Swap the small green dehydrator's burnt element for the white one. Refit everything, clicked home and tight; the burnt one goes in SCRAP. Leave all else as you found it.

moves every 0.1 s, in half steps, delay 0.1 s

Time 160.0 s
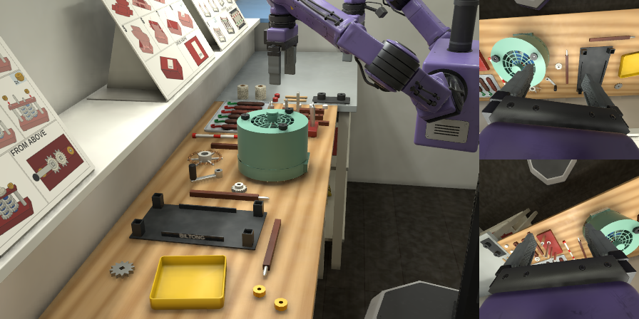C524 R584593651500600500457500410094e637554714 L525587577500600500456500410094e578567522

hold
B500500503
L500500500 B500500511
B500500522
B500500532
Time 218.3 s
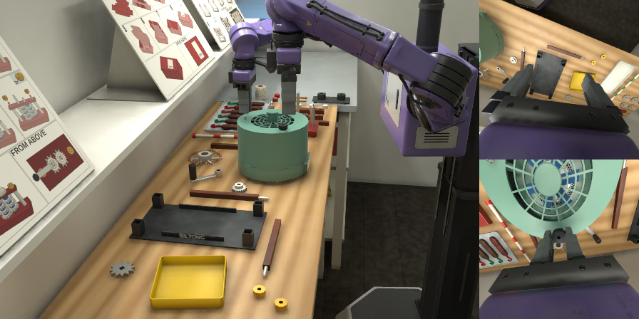C524 R501624628500600500463500407026e563570685 L524588521500600500493500400094e594567491

R529506599500610500500
R533526605500610500500
R537544600501606498500
R543556589501604498500
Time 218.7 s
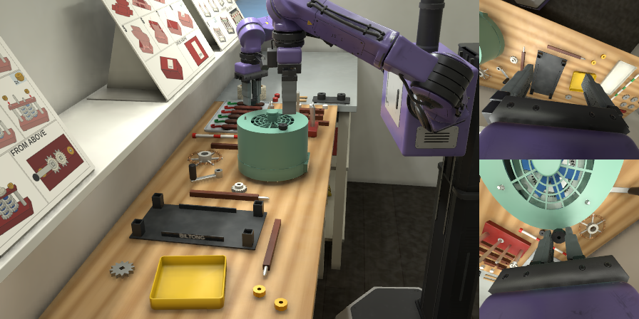C524 R507627647499600500411499454026e569571704 L523587522500600500493500400094e594567491

R546570575501602498500
R550580564501602498500
R550588556500600500500
R549590549500600500500e531554562
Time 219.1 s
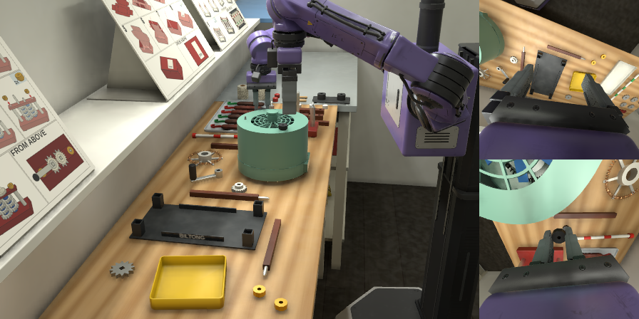C524 R516642660500600500402500520026e576578718 L524588522500600500493500400094e594567491

R547594542500600500500
R542598536500598500500
R531596526500584500500
R520590515500564500500
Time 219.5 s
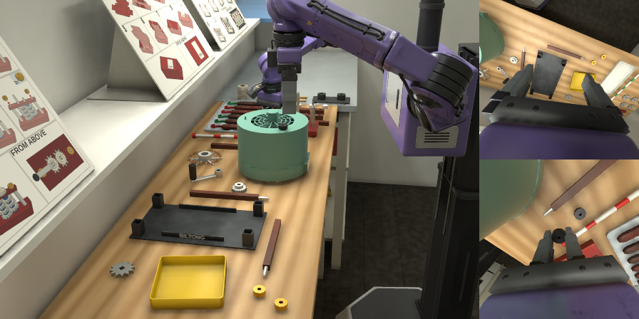C524 R524660667500600500433500574026e580588727 L524587522500600500493500400094e594567491

R508572507500536500500
R501552503
R500526500500504500500
hold
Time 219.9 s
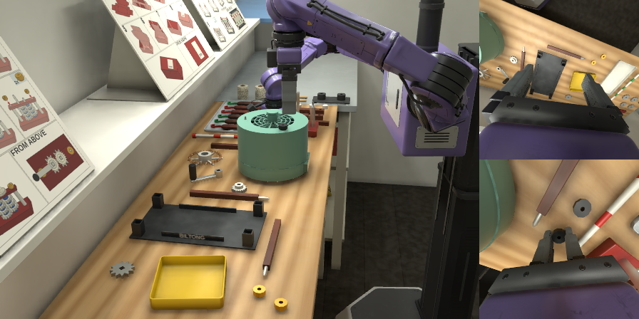C524 R525671668500600500445500584026e579593727 L523588522500600500493500400094e594567491

hold
R500500500
hold
R500500500500500500514
hold
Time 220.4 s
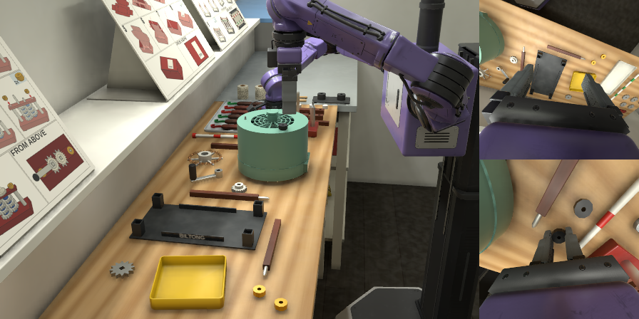C524 R525672668500600500446500584026e579593727 L524588522500600500493500400094e594567491

hold
hold
R500484500500504500500
R501460498500514500500
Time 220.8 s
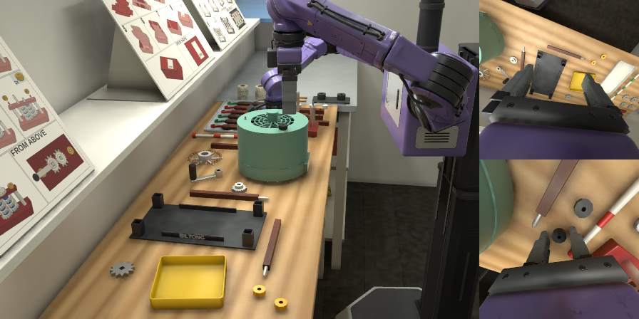C524 R525671668500600500446500584040e580593727 L524588522500600500493500400094e594567491

R502430494500534500500
R507406487500560500500
R509392482500578500500
R511388474500586500500
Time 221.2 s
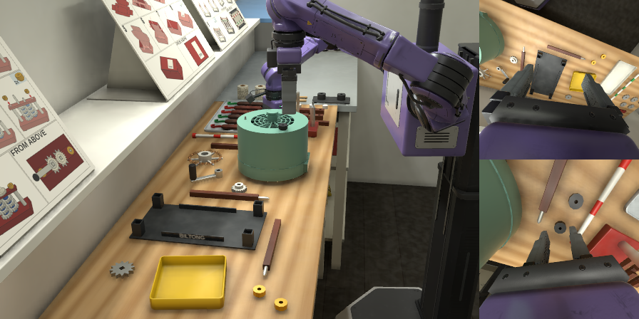C524 R526657666500600500471500596040e582587728 L524588522500600500493500400094e594567491

R511390468500588500500
R511392462501590498500
R509400450501594498500
R507412432501596498500
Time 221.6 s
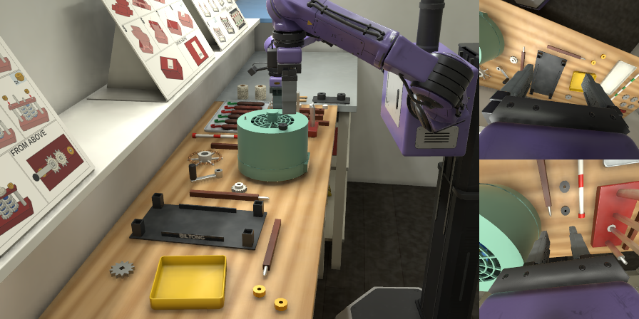C524 R528636660500600500529500596040e581579724 L524588522500600500493500400094e594567491

R504430415500596500500e458478445
R502448399500594500500e451482434
R498464391500592500500
R497474387500590500500
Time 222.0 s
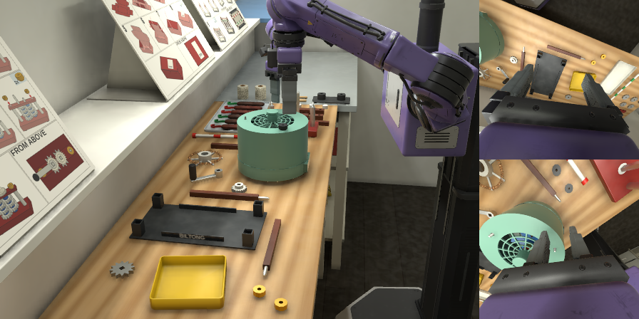C524 R529623643500600500580500560040e572575712 L524587522500600500493500400094e594567491

R497482387498590499500
R496488384497588501500
R495498386499588502500
R495506386499586502500
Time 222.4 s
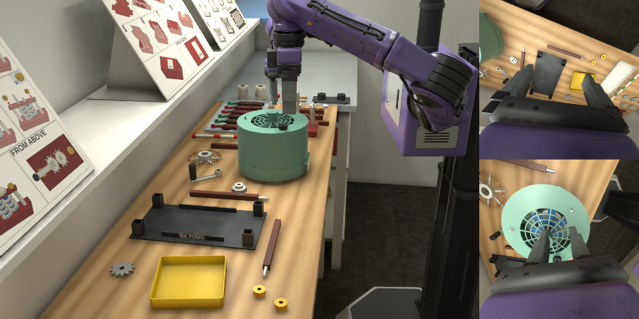C524 R528620621500600500600500504040e563574694 L524588522500600500493500400094e594567491

R497510395498580499500
R496514409497568501500
R497512437499548502500
R498508470499524502500
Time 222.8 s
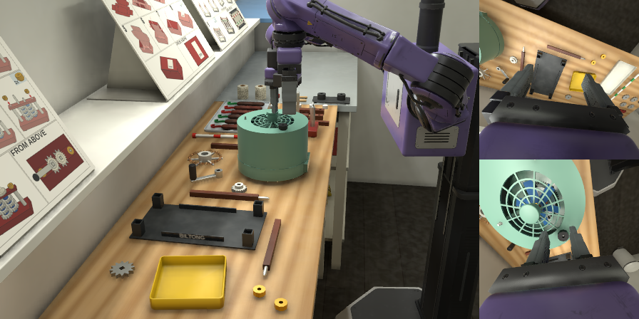C524 R527622602500600501590500456040e559576678 L523588521500600500493500400094e594567491

R499502491
hold
R499500502
hold
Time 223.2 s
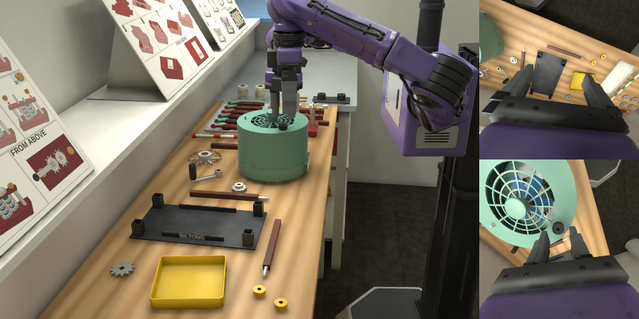C524 R527622600500600500587500450040e559576677 L524587522500600500493500400094e594567491

hold
R500516500
R497530501
R497542501
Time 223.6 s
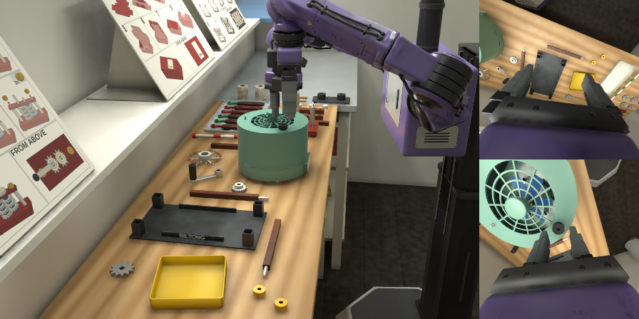C524 R527624600500600500587500450040e559578677 L524588522500600500493500400094e594567491

R499542502
R500528500
R502514501498502499460
hold
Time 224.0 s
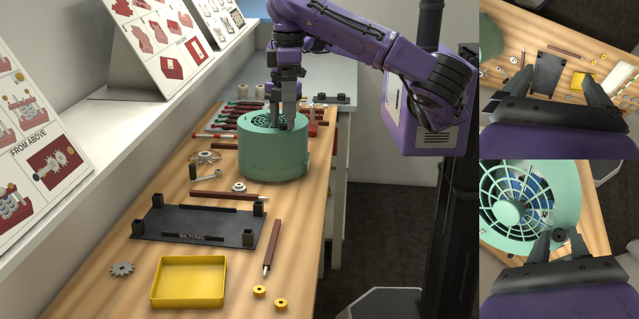C524 R527630600500600500587500450040e558581678 L523588522500600500493500400094e594567491

R500500500500500500500
hold
R502500501500492500500
R502500501500452500500
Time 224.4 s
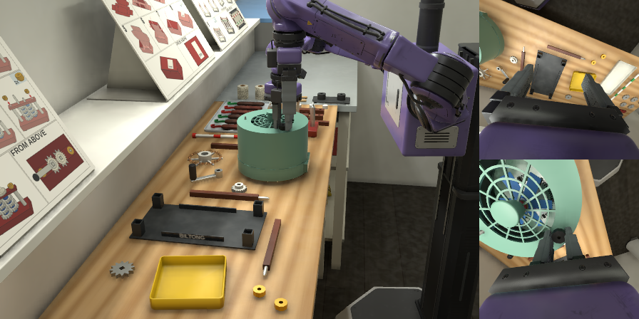C524 R527631600500600500587500450025e557581678 L524588522500600500493500400094e594567491

R502500501500406500500
R502500501500378500500
R500500500500372500500
R500500500500370500500
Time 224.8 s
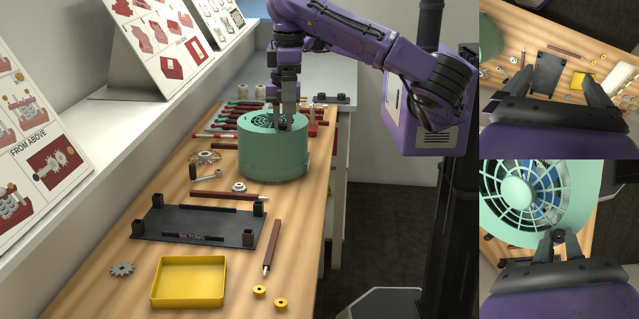C524 R527631600500600500600500508025e558579678 L524588522500600500493500400094e594567491

R500500500500370500500
R500500500500370500500
R500500500500370500500
R500500500500370500500
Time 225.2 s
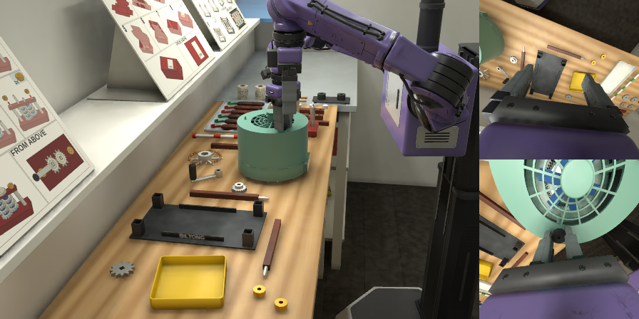C524 R527631600500600500559500581025e559576678 L524587522500600500493500400094e594567491

R498500499500370500500
R498500499500370500500
R498500499500370500500
R498500499500370500500
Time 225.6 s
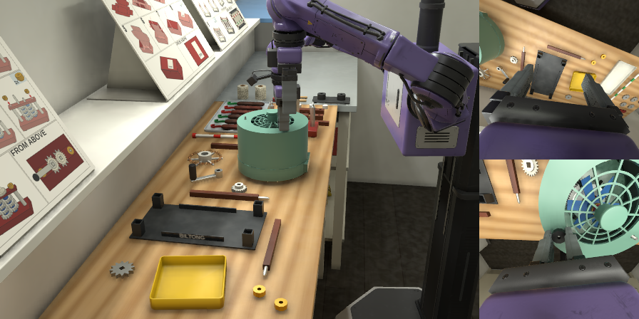C524 R527631600500600500477500597025e560575677 L524587522500600500493500400094e594567491

R498500499500370500500
R499500497500370500500
R499500497499370502500
R499500497499368502500
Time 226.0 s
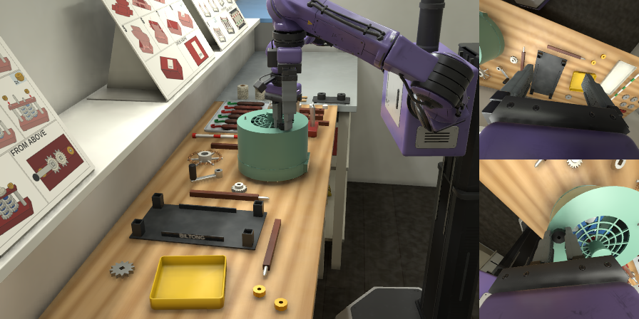C524 R527630600501600500411501546025e560573677 L524587522500600500493500400094e594567491

R499500497499368502500
R499500497500370500500
R501500498500370500500
R501500498499370502500
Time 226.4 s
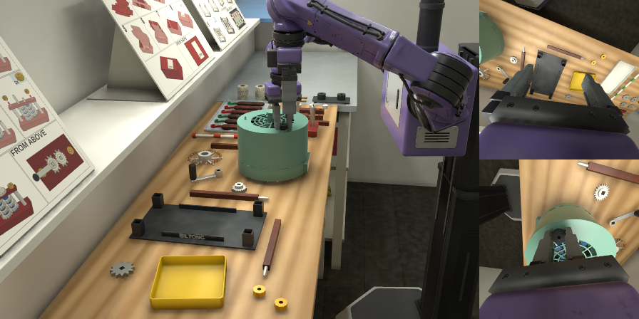C524 R527630600500600500408500462025e561572677 L524587522500600500493500400094e594567491

R501500498500370500500
R501500498500370500500
R501500498500370500500
R501500498500370500500
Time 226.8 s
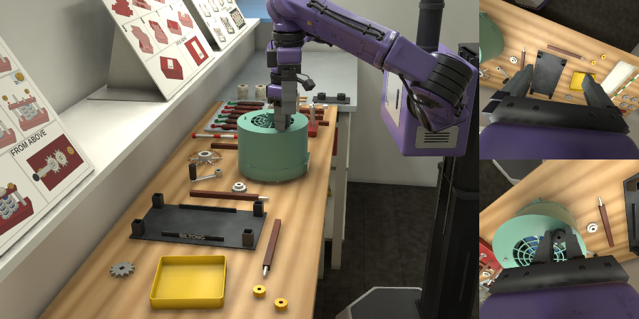C524 R526630600500600500469500405025e561571676 L524587522500600500493500400094e594567491

R503500499500378500500
R503500499500418500500
R503500499498462499500
hold
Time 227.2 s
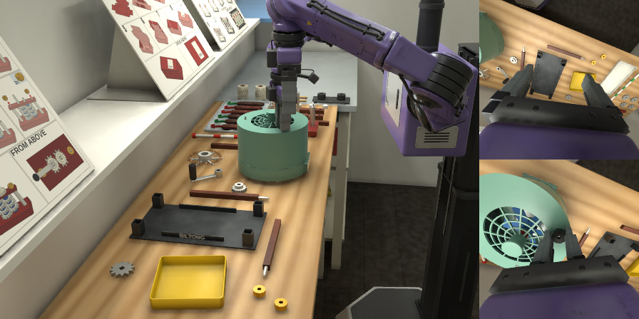C524 R526630600500600500535501406025e561571676 L523588522500600500493500400094e594567491

hold
hold
R503500499498500499514
hold
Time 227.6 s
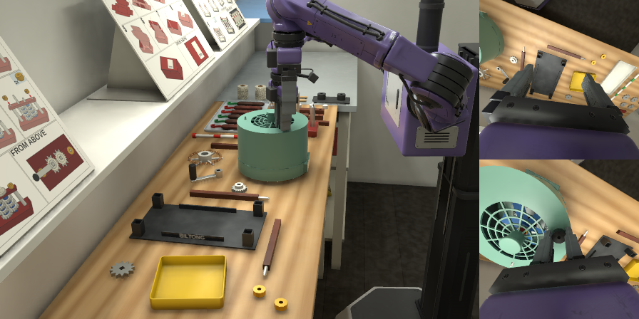C524 R526630600500600500537500407026e561571676 L523588522500600500493500400094e594567491

R500500500
hold
R499500502500526500500
R500500500500570500500
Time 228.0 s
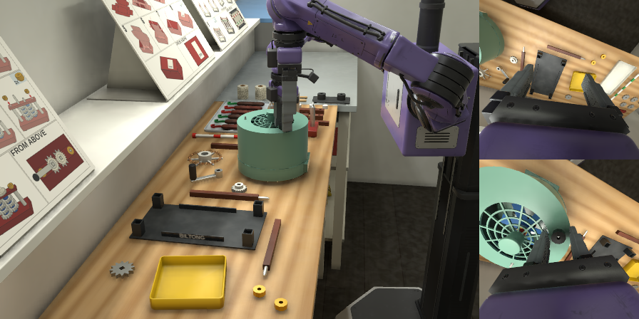C524 R527630600500600500536500407039e561571676 L524588522500600500493500400094e594567491

R500500500500608500500
R500500500500624500500
R500500500500626500500
R500500500500626500500
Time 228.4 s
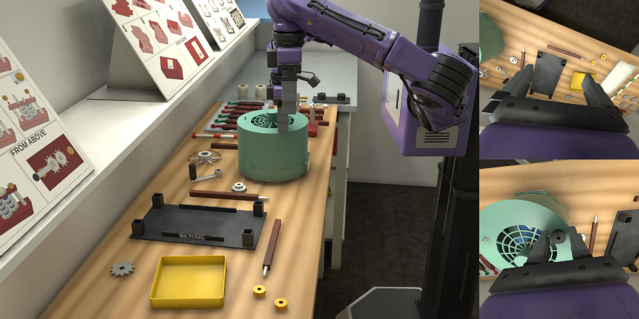C524 R527631600500600500469500405039e561571676 L524588522500600500493500400094e594567491

R502500501500626500500
R502500501500626500500
R500500500500626500500
R500500500500626500500
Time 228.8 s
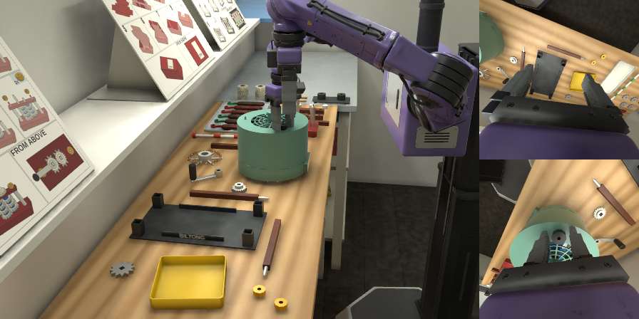C524 R527631600500600500409500460039e561572676 L524588522500600500493500400094e594567491

R500500500500626500500
R499500502500626500500
R499498502500626500500
R502498501500626500500
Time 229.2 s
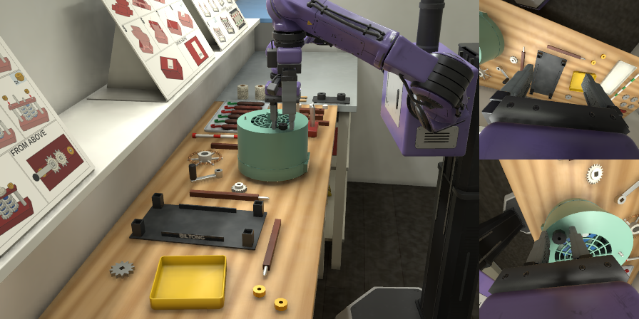C524 R527631600501600500409500541039e560573677 L524588522500600500493500400094e594567491

R502500501500626500500
R500500500502626501500
R500500500502626501500
R500500500500626500500
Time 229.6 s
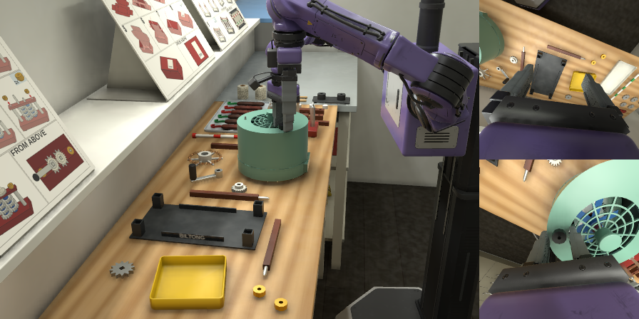C524 R527630600500600500470500595039e560574677 L524588522500600500493500400094e594567491

R500500500499626502500
R500500500500626500500
R502500501500626500500
R500500500500626500500
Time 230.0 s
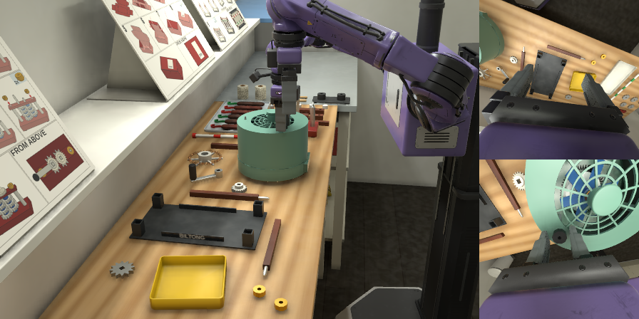C524 R527630600500600500550500586039e559576677 L524588522500600500493500400094e594567491

R500500500500626500500
R500500500500626500500
R500500500500600500500
R502500501500556500500
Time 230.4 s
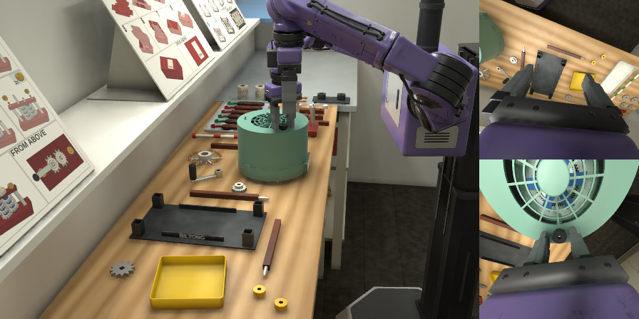C524 R527630600500600500598500521039e558578678 L524588522500600500493500400094e594567491

R500500500500518500461
hold
hold
hold
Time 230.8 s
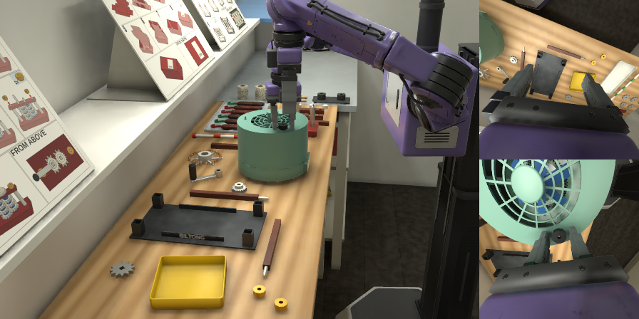C524 R527630600500600500600500507039e558578678 L524588522500600500493500400094e594567491

hold
hold
R499500502500476500500
R499500502500432500500
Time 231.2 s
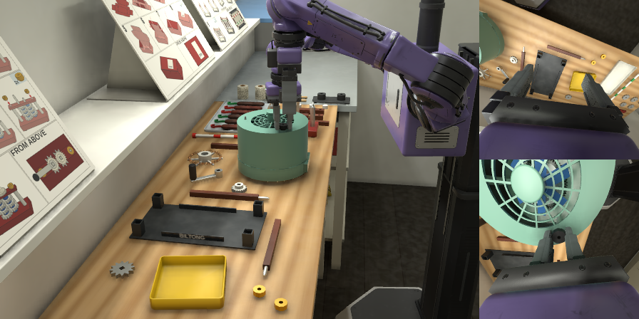C524 R527630600500600500600500508026e558578678 L524588522500600500493500400094e594567491

R499500502500394500500
R499500502500378500500
R499500502500374500500
R499500502500374500500
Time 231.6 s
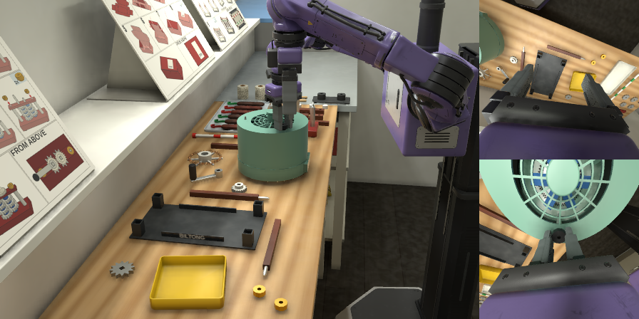C524 R527630600500600500573500568026e559576678 L524587522500600500493500400094e594567491

R497500501500374500500
R498500499500374500500
R498500499500374500500
R498500499500374500500
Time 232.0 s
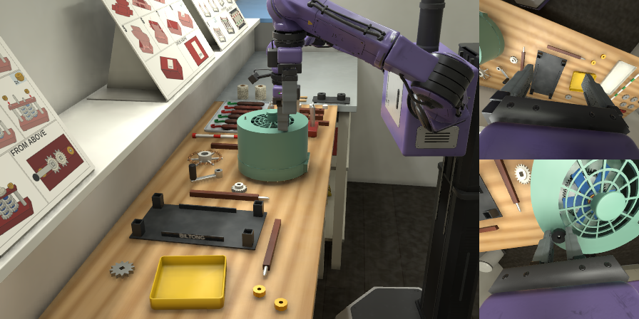C524 R527630600500600500498500600026e560575677 L524587522500600500493500400094e594567491

R498500499500374500500
R498500499500372500500
R499500497500372500500
R499500497500374500500
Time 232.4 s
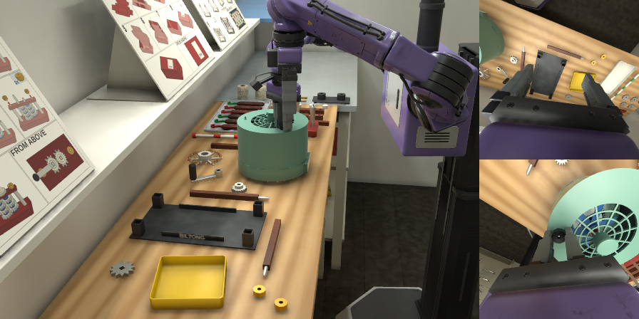C524 R527630600500600500424500565026e560573677 L524587522500600500493500400094e594567491

R499500497500374500500
R499500497500374500500
R499500496500374500500
R499500496500374500500
